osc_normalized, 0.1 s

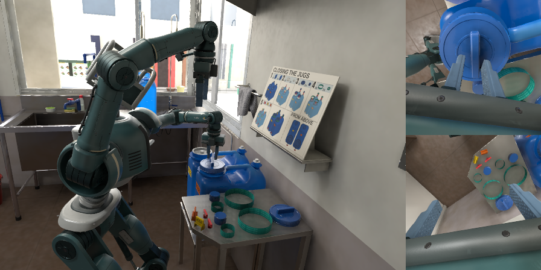R 352 -24 1316, 0 0 -100, 0 100 0, 110. L 370 358 952, 0 3 -100, 99 -13 0, 28. Base. Camera 467 -880 1482, -12 94 -32, 99 14 6

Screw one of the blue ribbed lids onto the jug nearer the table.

[0.000, 0.000, 0.000, 0.000, 0.000, 0.000, -1.00, -0.001, -0.001, -0.035, -0.012, 0.003, 0.066, 0.49, 0.000, 0.000, 0.000]
